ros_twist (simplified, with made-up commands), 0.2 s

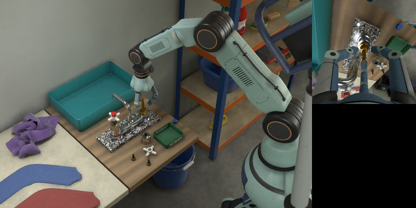R 511 -184 117, 0 0 -100, -75 66 0, 39, tips 0 -27 146, 24 14 146, -24 14 147. Base. Camera 181 983 1226, 17 -72 -68, -97 -23 0

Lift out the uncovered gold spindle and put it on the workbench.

twist: {linear: {x: 0.000, y: 0.000, z: 0.000}, angular: {x: 0.00, y: 0.00, z: 0.00}}
gripper: {position: 0.031}
thumb: {thumb_x: 0.000, thumb_y: 0.012, thumb_z: 0.000}
index: {index_x: -0.008, index_y: -0.004, index_z: 0.000}
middle: {middle_x: 0.008, middle_y: -0.006, middle_z: 0.000}
cmd_vel: {linear: {x: 0.000, y: 0.000}, angular: {z: 0.00}}
